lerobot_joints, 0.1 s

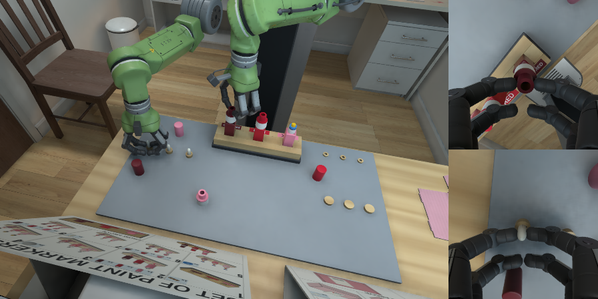R joints 15 0 21 74 147 109 24, 487 -299 759, 8 2 -100, -27 96 -1, 7, tips 18 -12 130, 18 10 131, -18 8 129, -18 -9 129. L joints -42 -26 83 38 141 118 -138, 372 -69 865, -2 -1 -100, -77 -64 2, 18, tips 19 19 131, 18 -15 131, -18 -14 130, -18 13 130. Torso joints 751. Base. Camera 913 -11 1326, -65 -11 -76, -21 98 4
{"right_j1.pos": 15.2, "right_j2.pos": -0.3, "right_j3.pos": 20.7, "right_j4.pos": 73.8, "right_j5.pos": 147.0, "right_j6.pos": 109.1, "right_j7.pos": 24.4, "right_grip.pos": 5, "right_thumb_x.pos": 18.2, "right_thumb_y.pos": -12.4, "right_thumb_z.pos": 130.3, "right_index_x.pos": 18.4, "right_index_y.pos": 10.4, "right_index_z.pos": 130.8, "right_middle_x.pos": -18.4, "right_middle_y.pos": 8.3, "right_middle_z.pos": 129.5, "right_ring_x.pos": -18.4, "right_ring_y.pos": -8.7, "right_ring_z.pos": 129.0, "left_j1.pos": -41.9, "left_j2.pos": -25.6, "left_j3.pos": 82.6, "left_j4.pos": 38.4, "left_j5.pos": 141.2, "left_j6.pos": 117.8, "left_j7.pos": -138.0, "left_grip.pos": 14, "left_thumb_x.pos": 18.6, "left_thumb_y.pos": 18.7, "left_thumb_z.pos": 131.1, "left_index_x.pos": 18.4, "left_index_y.pos": -15.1, "left_index_z.pos": 130.6, "left_middle_x.pos": -18.4, "left_middle_y.pos": -14.0, "left_middle_z.pos": 130.4, "left_ring_x.pos": -18.4, "left_ring_y.pos": 13.0, "left_ring_z.pos": 130.4, "t1.pos": 751.3, "forward.pos": 0.0, "left.pos": 0.0, "turn_left.pos": 0.0}

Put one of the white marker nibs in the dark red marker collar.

{"right_j1.pos": 15.2, "right_j2.pos": -0.3, "right_j3.pos": 20.7, "right_j4.pos": 73.8, "right_j5.pos": 147.0, "right_j6.pos": 109.1, "right_j7.pos": 24.4, "right_grip.pos": 2, "right_thumb_x.pos": 18.2, "right_thumb_y.pos": -10.9, "right_thumb_z.pos": 129.6, "right_index_x.pos": 18.4, "right_index_y.pos": 8.2, "right_index_z.pos": 130.3, "right_middle_x.pos": -18.4, "right_middle_y.pos": 8.2, "right_middle_z.pos": 129.5, "right_ring_x.pos": -18.4, "right_ring_y.pos": -8.6, "right_ring_z.pos": 129.1, "left_j1.pos": -43.3, "left_j2.pos": -24.7, "left_j3.pos": 78.2, "left_j4.pos": 43.9, "left_j5.pos": 140.0, "left_j6.pos": 120.2, "left_j7.pos": -106.4, "left_grip.pos": 21, "left_thumb_x.pos": 18.6, "left_thumb_y.pos": 23.6, "left_thumb_z.pos": 131.1, "left_index_x.pos": 18.4, "left_index_y.pos": -21.1, "left_index_z.pos": 130.6, "left_middle_x.pos": -18.4, "left_middle_y.pos": -21.0, "left_middle_z.pos": 130.4, "left_ring_x.pos": -18.4, "left_ring_y.pos": 21.0, "left_ring_z.pos": 130.4, "t1.pos": 751.3, "forward.pos": 0.0, "left.pos": -0.1, "turn_left.pos": 0.0}
